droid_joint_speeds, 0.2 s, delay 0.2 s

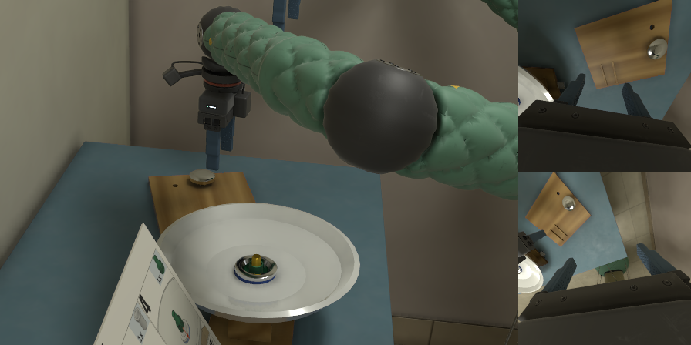R joints 117 33 -92 104 -65 97 -108, 687 -47 313, 0 0 -100, 0 -100 0, 110. L joints 121 44 -116 109 109 -80 58, 731 194 146, 0 0 -100, 0 -100 0, 67. Torso joints 485. Camera 382 1385 765, 20 -86 -47, -96 -26 6

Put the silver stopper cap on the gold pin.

[0.00, 0.00, 0.00, 0.01, 0.00, 0.00, 0.00, 0.00, -0.19, -0.39, 0.00, -0.30, -0.02, 0.15, 0.08, 0.39, 0.004]
